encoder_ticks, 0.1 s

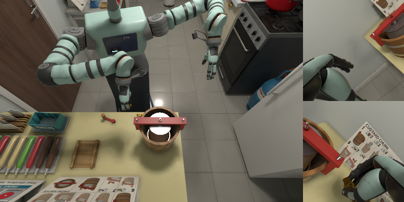R joints 102 40 -71 109 113 -131 155, 490 -34 1025, -1 1 -100, 93 -36 -1, 11, tips 13 27 104, 18 49 105, 3 50 105. L joints 108 115 -84 123 117 -71 44, 437 371 1095, 1 0 -100, -99 17 -1, 81, tips 13 10 103, 18 -89 104, 3 -90 105. Torso joints 213. Base. Camera 856 -7 1608, -52 12 -84, 26 97 -2
3207,2502,1245,3292,3329,557,3816,11,13,27,104,18,49,105,3,50,105,3275,3355,1097,3443,3383,1242,2546,81,13,10,103,18,-89,104,3,-90,105,213,0,0,2048

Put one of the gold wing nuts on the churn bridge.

3220,2452,1267,3150,3310,551,3753,0,14,34,102,18,45,103,3,48,104,3275,3355,1096,3444,3383,1242,2547,81,13,10,103,18,-89,104,3,-90,105,214,0,0,2048
